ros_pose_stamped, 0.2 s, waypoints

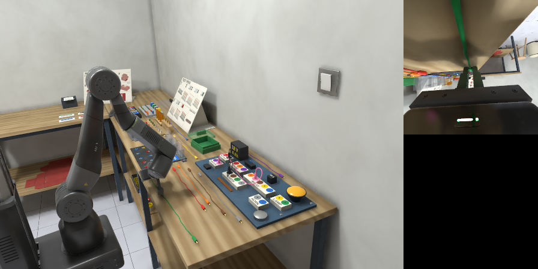R 388 138 815, 3 82 -58, -100 4 0, 10. Base. Camera 52 -1012 1483, 44 81 -38, 87 -49 -6
pose: {position: {x: 0.3877, y: 0.1379, z: 0.8151}, orientation: {x: -0.615, y: 0.641, z: 0.318, w: 0.331}}
gripper: {position: 0.0096}
base: {forward: 0.0000, left: 0.0000, turn_left: 0.000}

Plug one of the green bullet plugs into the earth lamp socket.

pose: {position: {x: 0.3915, y: 0.1341, z: 0.8283}, orientation: {x: -0.638, y: 0.648, z: 0.293, w: 0.295}}
gripper: {position: 0.0000}
base: {forward: 0.0000, left: 0.0001, turn_left: 0.000}
